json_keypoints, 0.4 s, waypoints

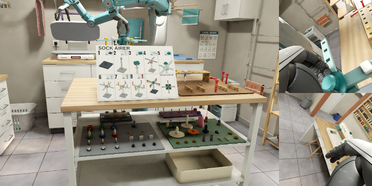R 389 -551 1312, 0 0 -100, 100 0 0, 96, tips 15 -12 123, 21 106 124, 4 106 125. L 433 155 1197, 0 0 -100, 97 -23 0, 30, tips 15 -24 125, 24 -69 125, 6 -68 126. Base. Camera 1560 1115 1208, -78 -56 -27, -59 81 2
{"right": {"points": [388.7, -551.4, 1431.7, 330.7, -551.5, 1311.7, 446.7, -551.4, 1311.7], "thumb": [15.0, -12.0, 123.1], "index": [21.2, 105.6, 124.2], "middle": [4.0, 106.3, 125.3]}, "left": {"points": [432.7, 155.3, 1317.3, 457.3, 149.7, 1197.3, 408.8, 160.9, 1197.2], "thumb": [15.4, -24.0, 124.8], "index": [24.0, -69.4, 125.2], "middle": [6.1, -68.2, 125.5]}, "base": [0.0, 0.0, 0.000]}

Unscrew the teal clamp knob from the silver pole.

{"right": {"points": [389.4, -551.4, 1431.3, 331.4, -551.4, 1311.3, 447.4, -551.3, 1311.3]}, "left": {"points": [433.0, 155.5, 1316.3, 449.7, 154.8, 1196.4, 417.1, 156.4, 1196.3], "thumb": [15.3, -31.1, 124.0], "index": [24.0, -67.5, 125.2], "middle": [6.1, -64.2, 124.9]}, "base": [0.1, 0.0, 0.000]}
